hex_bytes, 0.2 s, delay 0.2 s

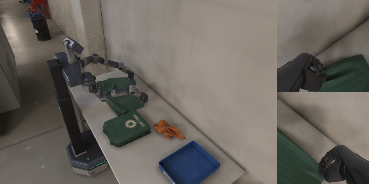R 43 1183 1472, 6 100 4, 86 -7 51, 0, tips 16 50 120, 19 61 126, 4 55 124, -12 52 121, -27 54 109. L -99 1215 1947, 2 100 1, -83 2 -55, 0, tips 16 -46 121, 20 -61 125, 4 -59 125, -12 -57 122, -28 -59 110. Base. Camera 1231, 0 59 81, 100 1 0

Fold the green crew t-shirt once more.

8027EB7EF800800800FFF80080080080080080080080080080080080080080080080384173D81A7FF801FED80080080080780C7FC7FA8127FC8008158007FF80E800800800800
